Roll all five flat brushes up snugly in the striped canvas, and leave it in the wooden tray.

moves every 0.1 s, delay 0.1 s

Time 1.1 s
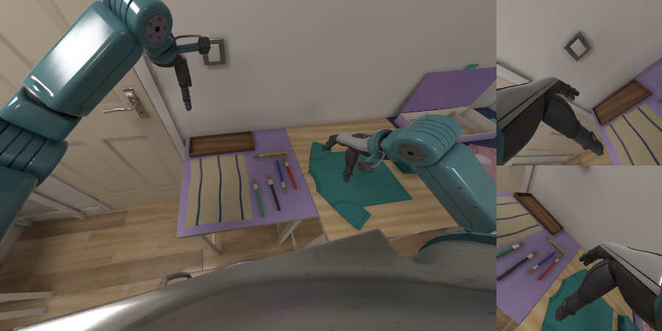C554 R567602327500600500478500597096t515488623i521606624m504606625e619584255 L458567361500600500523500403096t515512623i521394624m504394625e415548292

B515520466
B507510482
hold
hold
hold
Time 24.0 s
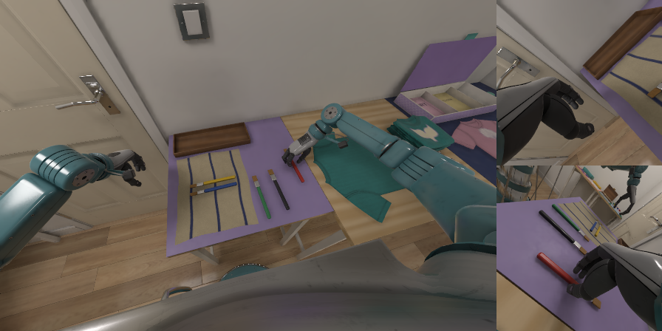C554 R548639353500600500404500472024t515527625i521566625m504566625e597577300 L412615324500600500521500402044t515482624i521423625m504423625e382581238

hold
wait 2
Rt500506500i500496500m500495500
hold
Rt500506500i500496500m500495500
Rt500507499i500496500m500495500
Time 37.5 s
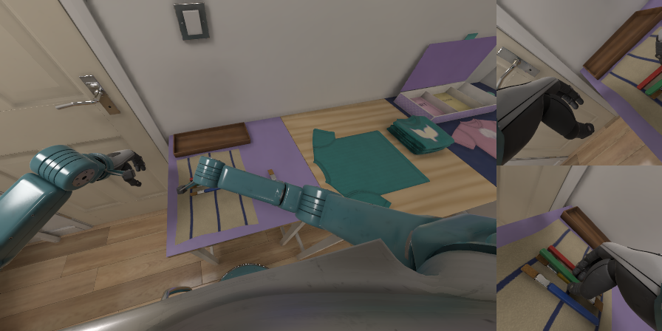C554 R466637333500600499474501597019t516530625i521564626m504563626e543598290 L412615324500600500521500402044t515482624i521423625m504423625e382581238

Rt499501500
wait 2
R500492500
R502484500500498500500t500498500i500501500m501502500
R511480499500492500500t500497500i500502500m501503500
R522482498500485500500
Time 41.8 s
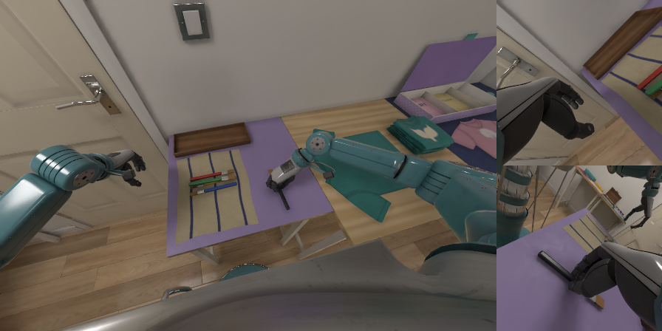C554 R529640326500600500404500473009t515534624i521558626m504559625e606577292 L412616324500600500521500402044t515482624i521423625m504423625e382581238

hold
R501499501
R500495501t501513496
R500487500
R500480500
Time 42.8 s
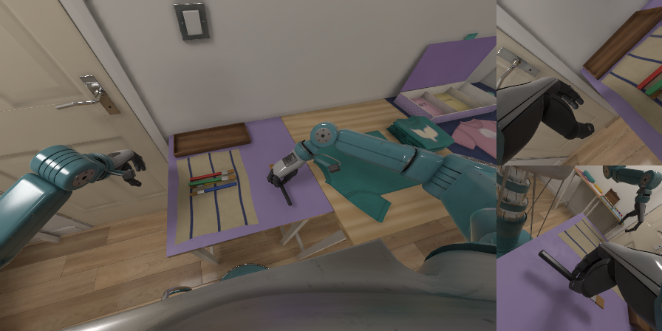C554 R530631326500600501404501473008t515535624i521558625m504559625e608573293 L412615324500600500521500402044t515482624i521423625m504423625e382581238

hold
R492500502500505500500
R483500504500512500500
R472500506500520500500
R463500508500526500500
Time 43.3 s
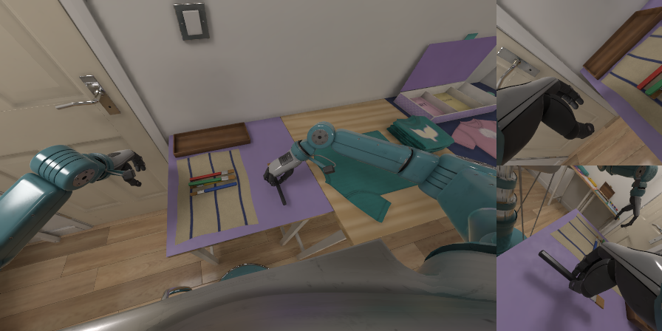C554 R523631327501600500401501488008t515535624i521558625m504559625e605575294 L412615324500600500521500402044t515482624i521423625m504423625e382581238

R459499509500530500500
R458499510500531501500
R458499509500531501500
R458499509500531500500
R458499509501531500500
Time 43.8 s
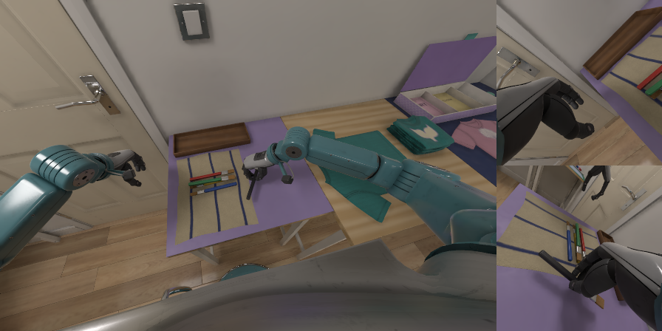C554 R502631332501600499409501541008t515535624i521558625m504559625e591585298 L412615324500600500521500402044t515482624i521423625m504423625e382581238

R458499509501531500500
R459499509501531500500
R459499510500531500500
R459500510500531500500
R458500510500530500500
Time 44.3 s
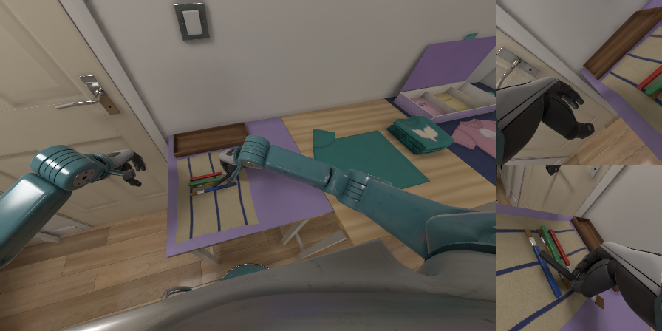C554 R480630337500600499443501582008t515535624i521558625m504559625e564594297 L412615324500600500521500402044t515482624i521423625m504423625e382581238

R459500509501530499500
R462502508501528499500
R473510505500520499500e459494495
R486518503500511500500e481495500
R496518502e496497502
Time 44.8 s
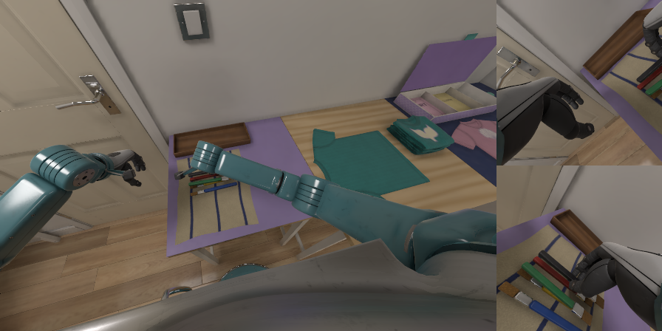C554 R465634341500600499480501598008t515535624i521558625m504559625e540593295 L412615324500600500521500402044t515482624i521423625m504423625e382581238

R500512501t501510497i500493498m500497499e501498503
R501506500t500503499i500498499m500499499
Rt500499500i500501500m500501500
Rt500499500i500501500m500501500
R500501500t500498500i500502500m500502500
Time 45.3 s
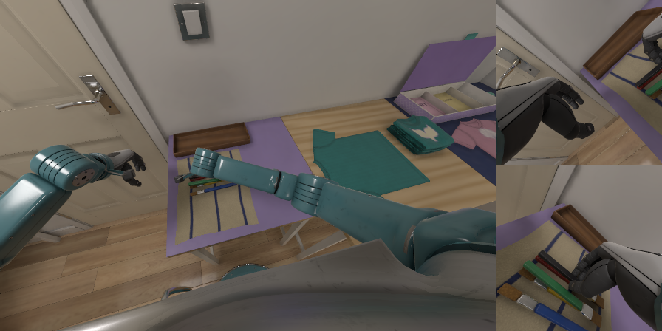C554 R464637341500600500480500598011t515533624i521560625m504560625e540593296 L412615324500600500521500402044t515482624i521423625m504423625e382581237

Rt500498500i500502500m500503500
Rt500498500i500502500
Ri500502500
Ri500502500
Rt501499500
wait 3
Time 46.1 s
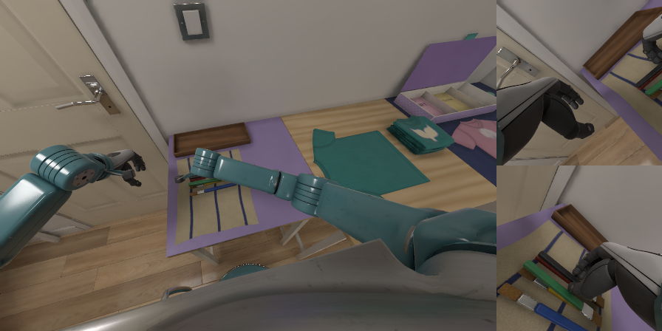C554 R464637341500600499480501598017t515531624i521563625m504563625e540593296 L412615324500600500521500402044t515482624i521423625m504423625e382581238

R500493500
R500487499t500497500i500503500m500503500
R501486496500499500500t500491500i500509500m500509500
R502491493500498500500t500486500i500514500m500514500
R502495491500497500500t500483500i500517500m500515500
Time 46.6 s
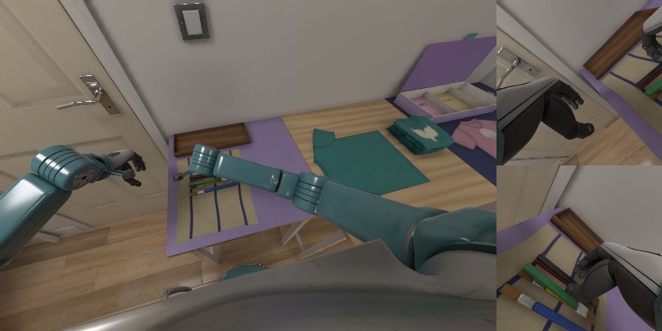C554 R465632340500600500479500598032t515523624i521571625m504571625e541593297 L412615324500600500521500402044t515482624i521423625m504423625e382581238

R502498489500497500500t500482500i500518500m500517500
R502500488500497500500t500481500i500518500m500518500
R503502489500497500500t500483500i500516500m500517500
R502507492500497500500
R501512494
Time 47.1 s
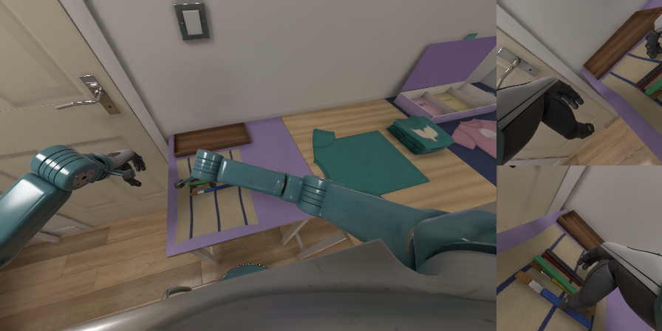C554 R466633334500600500474500596084t515497624i521597626m504596625e544595295 L412615324500600500521500402044t515482624i521423625m504423625e382581238

R501514497m500502500
R501513499
R500511500
R500509500
R500505500
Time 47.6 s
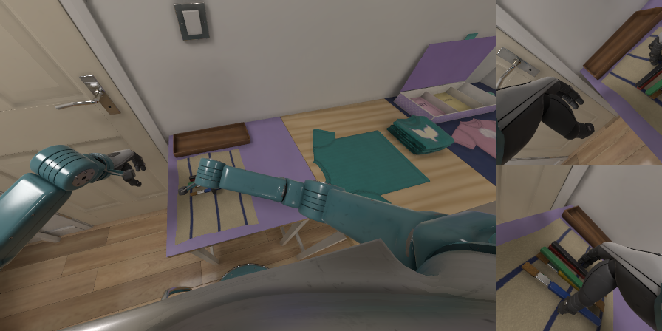C554 R466639333500600500473500596087t515496624i521598626m504598625e545596293 L412615324500600500521500402044t515482624i521423625m504423625e382581238

R500502500
hold
Rt500503500i500498500m500497500
Rt500509500i500492500m500492500
Rt500512500i500489500m500488500
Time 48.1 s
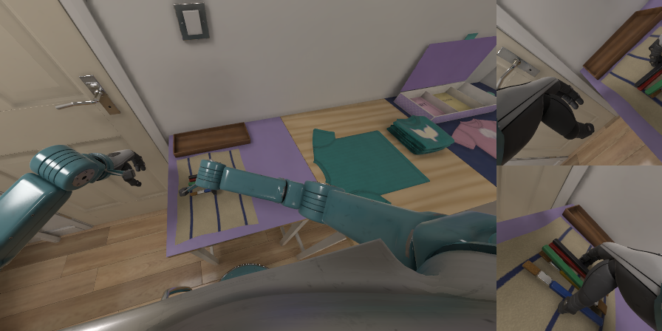C554 R466640333500600500473500596081t515499624i521595626m504595625e545597293 L412615324500600500521500402044t515482624i521423625m504423625e382581238

Rt500512500i500489500m500488500
Rt500511500i500489500m500488500
Rt500511500i500489500m500488500
Rt500510500i500489500m500489500
Rt500509500i500495500m500495500
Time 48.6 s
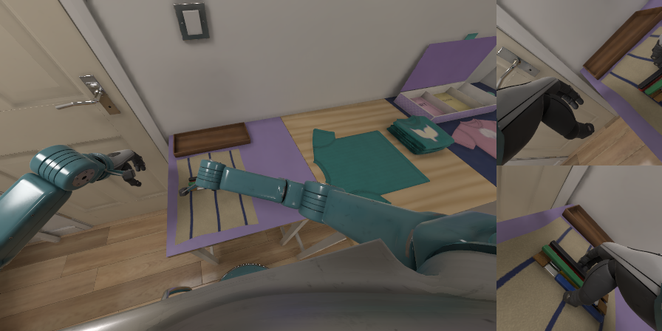C554 R466640333500600500473500596046t515516624i521577626m504576625e545597293 L412615324500600500521500402044t515482624i521423625m504423625e382581238

Rt500502500i500494500m500496500
Rt500503500
Rt500501500
Rt500505499i500496499m500498499
Rt501510498i500494498m500497499
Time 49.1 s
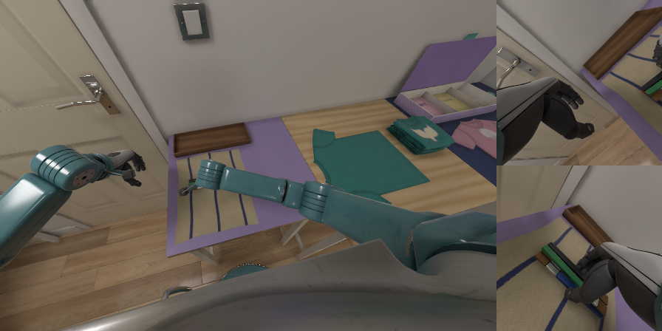C554 R466640333500600500473500596039t515519625i521573626m504572625e545597293 L412615324500600500521500402044t515482624i521423625m504423625e382581238

Rt500503500i500499500m500499500
Ri500499500
Rt500503500
hold
hold
R500492500t500499500i499503500m500505500e500496505 L505502505
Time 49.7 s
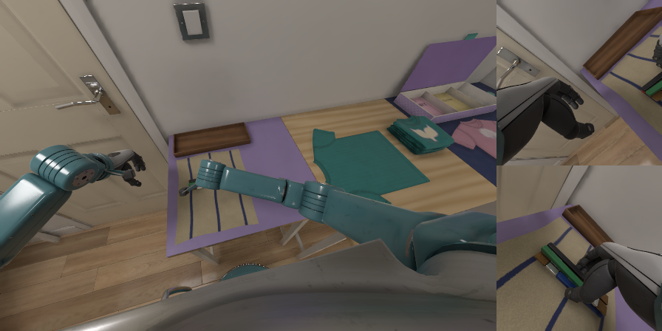C554 R466640333500600500473500596038t515520625i521573626m504572625e545597293 L412615324500600500521500402044t515482624i521423625m504423625e382581238

R500484500t500498500i499504500m500506500 L511506512501501500500
R501476503t500498499i499504499 L520511523501502500500
R504475507t500498500i500502500m500502500 L527515531500503500500
R511482523500499499500t500498500m500499500 L533517537500503500500
R519493539500498499500 L535519539500503500500
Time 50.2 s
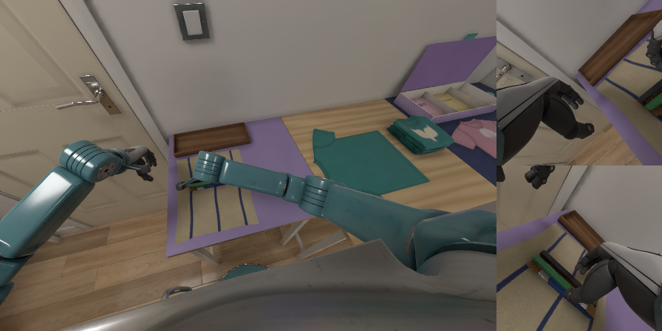C554 R467630336500600500473500596045t515518624i520577625m504578626e546593297 L421620334500600500518500402044t515482624i521423625m504423625e392587250

R524500550500497500500 L536520540501504500500
R526503553500497500500 L535520539501504500500
R524507549500497500500e514487514 L528521531501503500500
R520512540e510490510 L519524522501502500500
R512519523e504497503 L510525511
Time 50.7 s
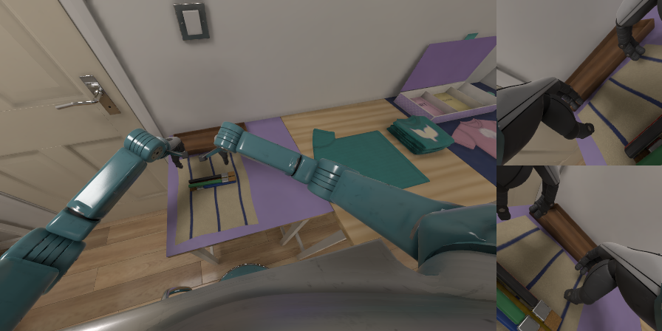C554 R479631360501600499468501595045t515517625i521577626m504577626e553587304 L438631353500600500512500401044t515482624i521423625m504423625e408590264

R505524508 L503523504
R500522500 L500519500
R499515499t500504500i500497500m500497500 L500514499t500497500i500503500m500502500
R500507499t500506500i500494500m500495500 L500507499t500495500i500505500m500505500
R501505497m500495500 L500504497
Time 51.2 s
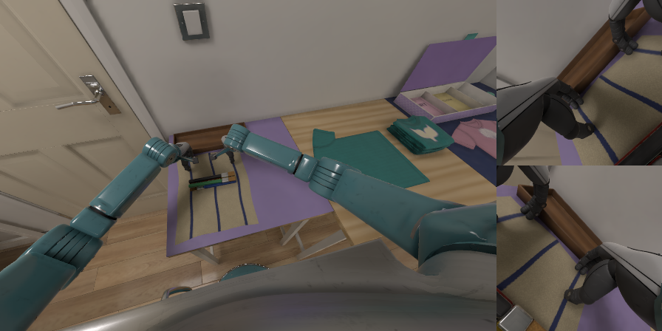C554 R481640364500600500468500595043t515518625i521576626m504575625e552589303 L440640355500600501512501401043t515482624i521424625m504424625e411592264

R501505497t500505500i501494500m500495500 L500504497i500505500m500505500
R501505497t501505500i500494500m500495500 L500504497t500496500i500505500m500505500
R502505496t501505500i500494500m500495500 L500504497t500496500i500505500
R502505496t501506500i500494500m500495500 L500504496i500505500m500505500
R502505496t501506500i500493500m500495500 L500504496t501496500i500505500m500505500
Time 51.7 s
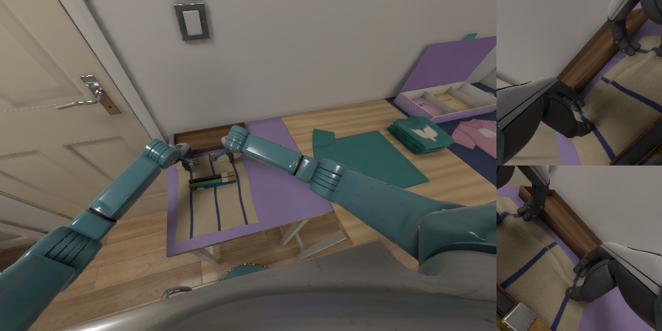C554 R481640363500600500468500595029t514523625i521568626m504567625e553589303 L440640354500600501511501401031t514478624i521432625m504432625e410592263

R501505496t501506500i500493500m500495500 L500504496t501496500i500505500
R501505496t501506500i500493500m500495500 L500504496t501496500i500505500m500505500
R502505496t501506500i500493500m500495500 L500504496t501496500i500505500m500505500
R502505496t501506500i500493500m500495500 L500504496t501496500i500505500
R502505496t501506500i500492499m500495500 L500504496i500505500m500505500
